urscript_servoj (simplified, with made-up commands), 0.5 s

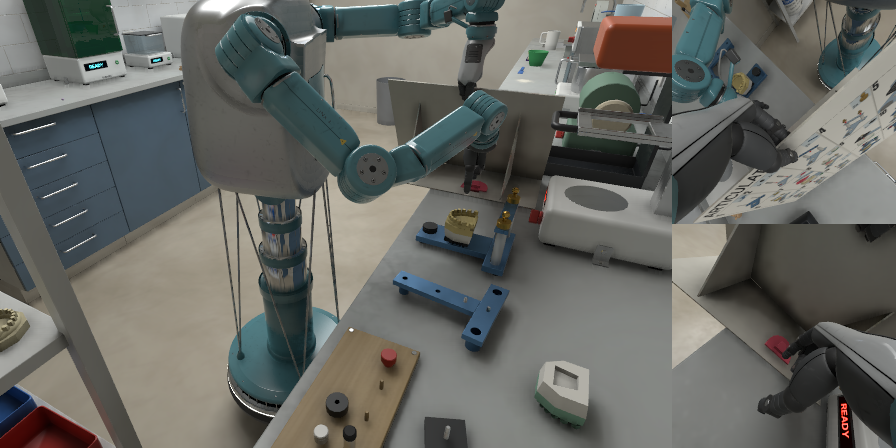R joints 48 18 -40 87 59 -78 -29, 505 -53 970, 0 0 -100, 34 94 0, 45, tips 15 6 125, 16 89 126, 6 43 82. L joints 95 12 -75 78 86 -100 -45, 493 63 1143, 25 51 -82, 25 79 57, 0, tips 15 -39 124, 24 -52 126, 9 -52 125. Torso joints 385. Base. Camera 310 -999 1399, -12 85 -52, 99 14 -1
right: servoj([0.8393, 0.3069, -0.7051, 1.5142, 1.0337, -1.3625, -0.5080])
right: rq_move(135)
right: set_thumb([0.015, 0.006, 0.125])
right: set_index([0.016, 0.089, 0.126])
right: set_middle([0.006, 0.043, 0.082])
left: servoj([1.6530, 0.2049, -1.3150, 1.3559, 1.5028, -1.7439, -0.7863])
left: rq_move(255)
left: set_thumb([0.015, -0.039, 0.124])
left: set_index([0.024, -0.052, 0.126])
left: set_middle([0.009, -0.052, 0.125])
set_torso([0.385])
set_base([0.000, 0.000, 0.0000])

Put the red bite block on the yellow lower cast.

right: servoj([0.8390, 0.3070, -0.7051, 1.5151, 1.0335, -1.3626, -0.5076])
right: rq_move(0)
right: set_thumb([0.015, -0.011, 0.123])
right: set_index([0.024, 0.106, 0.124])
right: set_middle([0.006, 0.106, 0.125])
left: servoj([1.6545, 0.2039, -1.3152, 1.3568, 1.5022, -1.7454, -0.7846])
left: set_thumb([0.016, -0.064, 0.113])
left: set_index([0.020, -0.039, 0.120])
left: set_middle([0.005, -0.040, 0.119])
